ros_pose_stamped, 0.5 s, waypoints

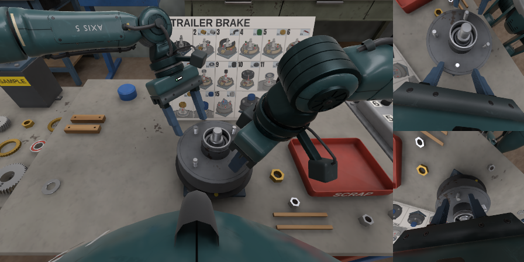R 319 -94 137, 16 15 -98, -68 73 0, 46. L 424 15 127, -36 -34 -87, -69 73 0, 66. Base. Camera 108 0 452, 66 0 -75, 0 -100 0
right_pose: {position: {x: 0.3189, y: -0.0936, z: 0.1366}, orientation: {x: -0.365, y: 0.925, z: 0.039, w: 0.103}}
right_gripper: {position: 0.0462}
left_pose: {position: {x: 0.4240, y: 0.0146, z: 0.1271}, orientation: {x: 0.358, y: -0.899, z: 0.093, w: 0.235}}
left_gripper: {position: 0.0665}
base: {forward: 0.0000, left: 0.0000, turn_left: 0.000}

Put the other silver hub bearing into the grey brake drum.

right_pose: {position: {x: 0.3206, y: -0.0906, z: 0.1758}, orientation: {x: -0.366, y: 0.924, z: 0.038, w: 0.103}}
left_pose: {position: {x: 0.4189, y: 0.1115, z: 0.1329}, orientation: {x: 0.553, y: -0.812, z: 0.100, w: 0.156}}
base: {forward: -0.0001, left: 0.0005, turn_left: 0.000}
